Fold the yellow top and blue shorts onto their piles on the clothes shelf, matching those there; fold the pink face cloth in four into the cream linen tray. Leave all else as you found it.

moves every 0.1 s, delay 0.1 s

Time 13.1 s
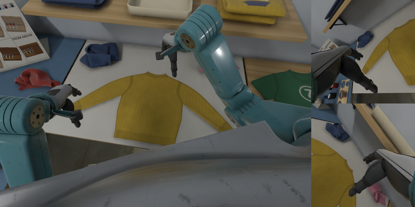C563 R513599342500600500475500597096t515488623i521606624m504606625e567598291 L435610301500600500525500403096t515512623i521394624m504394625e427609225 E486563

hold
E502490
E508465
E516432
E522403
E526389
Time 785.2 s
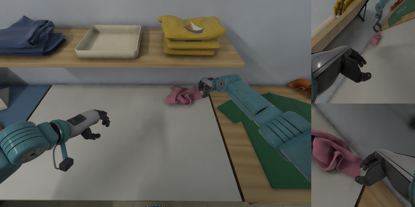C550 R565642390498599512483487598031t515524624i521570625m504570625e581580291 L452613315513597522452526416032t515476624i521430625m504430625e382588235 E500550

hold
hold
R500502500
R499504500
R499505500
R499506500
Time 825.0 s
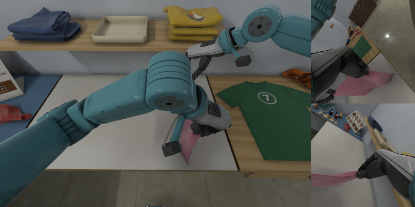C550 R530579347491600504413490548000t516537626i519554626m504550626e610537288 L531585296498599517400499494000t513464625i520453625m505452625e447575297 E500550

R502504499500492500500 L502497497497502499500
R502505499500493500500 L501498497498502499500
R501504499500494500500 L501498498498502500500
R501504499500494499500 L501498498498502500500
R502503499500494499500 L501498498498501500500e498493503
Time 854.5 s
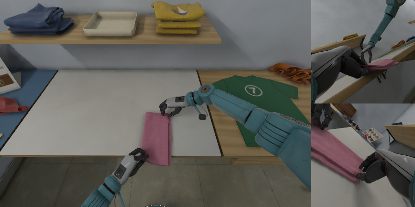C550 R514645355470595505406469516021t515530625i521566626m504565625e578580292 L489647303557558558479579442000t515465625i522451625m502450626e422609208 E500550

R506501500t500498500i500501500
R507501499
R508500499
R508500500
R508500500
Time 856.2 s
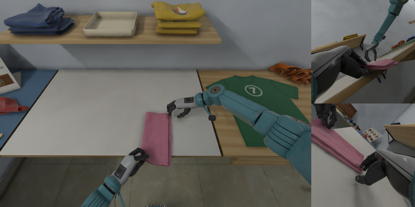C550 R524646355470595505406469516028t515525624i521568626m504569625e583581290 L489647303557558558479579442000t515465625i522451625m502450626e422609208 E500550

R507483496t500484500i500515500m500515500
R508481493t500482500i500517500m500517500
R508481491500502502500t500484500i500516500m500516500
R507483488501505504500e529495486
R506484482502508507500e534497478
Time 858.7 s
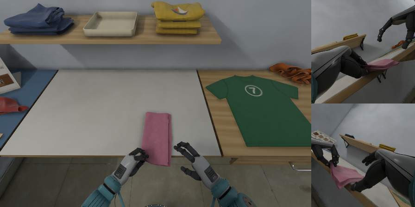C550 R523638297442560556475422557080t515499624i521594626m504595625e579603195 L489647303557558558479579442000t515465625i522451625m502450626e422609208 E500550

R493515495500502502500
R496508498
Re501500501
R500500500
hold
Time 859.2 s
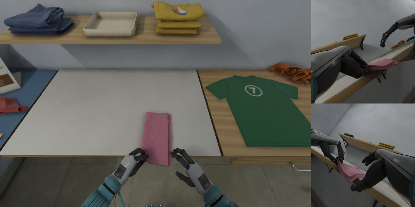C550 R520645295442557558479421557080t515499624i521594626m504595625e570605194 L489647303557558558479579442000t515465625i522451625m502450626e422609208 E500550

hold
hold
R499503501
R497507501
R495511501
R493513502
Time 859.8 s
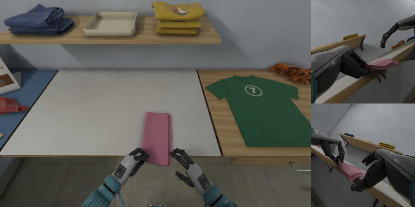C550 R520646295442558558479421558080t515499624i521594626m504595625e570605195 L489647303557558558479579442000t515465625i522451625m502450626e422609208 E500550

R491512504
R490509506499500500500
R489506508
R488504511
R489503513
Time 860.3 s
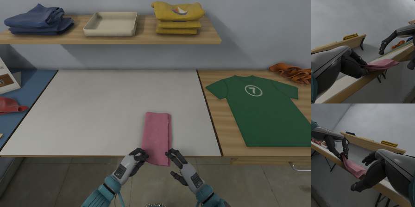C550 R515651298442558558479421558080t515499624i521594626m504595625e565608199 L489647303557558558479579442000t515465625i522451625m502450626e422609208 E500550

R490501514
R491500514
R492499513
R494500510
R495500508
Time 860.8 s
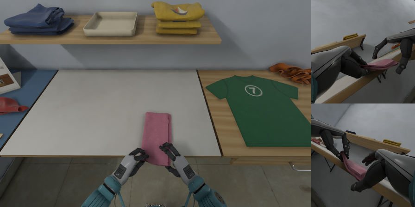C550 R510652305442558558479421558080t515499624i521594626m504595625e561610205 L489647303557558558479579442000t515465625i522451625m502450626e422609208 E500550

hold
hold
hold
hold
R500499499t500502500i500499500m500497500
R500498499t500504500i500497500m500495500
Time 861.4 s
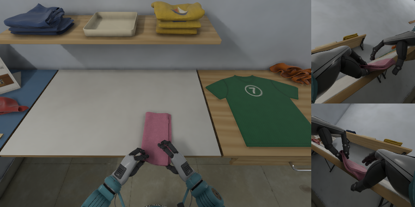C550 R508652307442558558479421558080t515499624i521594626m504595625e561611207 L489647303557558558479579442000t515465625i522451625m502450626e422609208 E500550

R501498498t500504500m500495500
R501499498t500504500i500497500m500495500
R500499498t500504500i500497500m500495500
R500498498t500504500i500497500m500495500
R500498498t500504500i500497500m500495500
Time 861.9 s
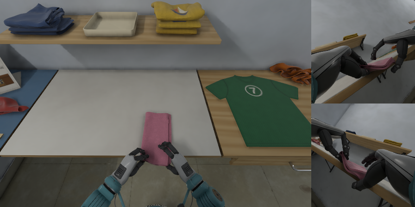C550 R509651306442558558479421558068t515505624i521590626m504586625e561611206 L489647303557558558479579442000t515465625i522451625m502450626e422609208 E500550

R501498498t500504500i500497500m500495500
R500499498t500504500i500496500m500495500e505500499
R500499498t500504500m500495500e505500499
R501498498t500504500i500496500m500495500e502499498
R500498498t500504500i500496500m500495500
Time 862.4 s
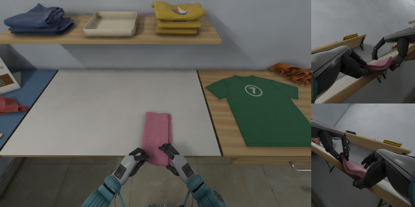C550 R509650305443558558479421558056t515511624i521585626m504579625e563610205 L489647303557558558479579442000t515465625i522451625m502450626e422609208 E500550

R500498498t500504500i500496500m500495500
R500498498t500504500i500496500m500495500
R500498498t500504500i500495500m500495500
R500499498t500504500i500495500m500495500
R500499498t500504500i500494500m500495500
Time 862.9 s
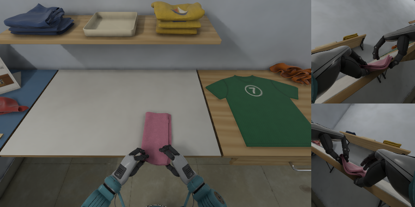C550 R509649304442558558479421558042t515517624i521578626m504571625e563610204 L489647303557558558479579442000t515465625i522451625m502450626e422609208 E500550

R500498498t500504500i500494500m500495500
R500498498t500505500i500494500m500495500
R500499498t500505500i500494500m500495500
R501499498t500505500i500493500m500495500
R501498498t500505500i500493500m500495500
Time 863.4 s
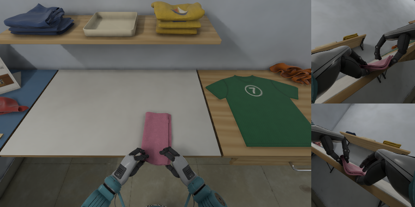C550 R509649303442558558479421558027t515524625i521568626m504563625e563609202 L489647303557558558479579442000t515465625i522451625m502450626e422609208 E500550

R500498498t500505500i500493500m500495500
R500498498t500505500i500493500m500495500
R500498498t500505500i500493500m500495500
R500499498t500505500i500493500m500495500
R500499498t500506500i500493500m500495500
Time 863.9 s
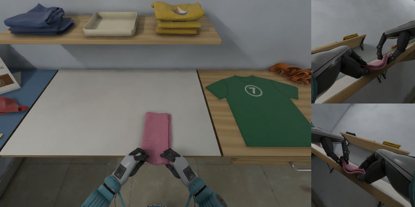C550 R509647302442558558479421558010t515531625i521558626m504555626e564609201 L489647303557558558479579442000t515465625i522451625m502450626e422609208 E500550

R500498498t500506500i500492499m500494500
Rt500506500i500492498m500494500
Rt500508499m500494499
Rt500510497i499493497m500495497
Rt502521493i498487494m501492495
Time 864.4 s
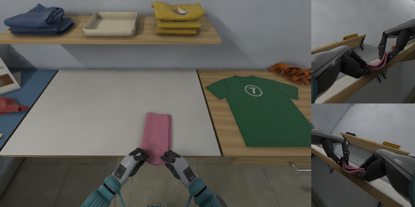C550 R509647301442558558479421558002t515533626i522551626m504551627e564608200 L489647303557558558479579442000t515465625i522451625m502450626e422609208 E500550

Rt503529488i497481491m501489494
Rt503531487i498479490m501488493
hold
Rm503490495
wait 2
R501498500499500500500 L500498501499500500500
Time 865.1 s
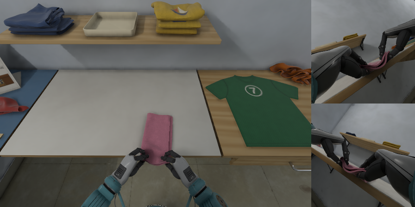C550 R509647301442558558479421558000t515536625i521550625m502548626e564608200 L489647303557558558479579442000t515465625i522451625m502450626e422609208 E500550

R501496501498500500500 L500495501498500500500
R501494501497500500500 L500493501497500500500
R501492502496500500500 L500492501496500500500
R501492502496500501500 L500491503496500501500
R501491504495500501500 L500490504495500501500
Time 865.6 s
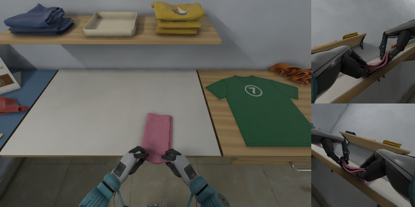C550 R510644302442561555479424562000t515535625i521550625m502548626e568608200 L489645304557561555479576438000t515465625i522451625m502450626e420609208 E500550

R501489504494500500500 L500489504494500500500
R501488504494500500500 L500488504494500500500
R501488505493500501500 L500488505493500501500
R501488506492500501500 L500487506492500501500
R501487507492500501500 L500487507491500501500
